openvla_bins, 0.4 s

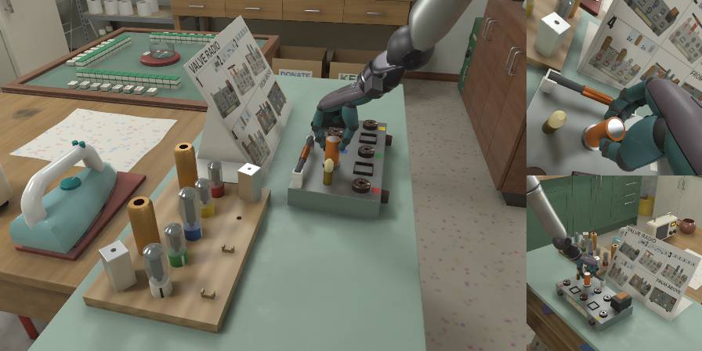R 145 -68 845, 1 82 57, -87 -27 41, 22, tips 15 29 124, 23 65 125, 6 65 125, -10 42 56, -22 42 51. Base. Camera 525, -1 -83 -56

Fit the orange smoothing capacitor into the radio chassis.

129 133 130 128 128 128 19 128 128 128 128 128 128 128 128 128 128 128 128 128 128 128 128 128 128
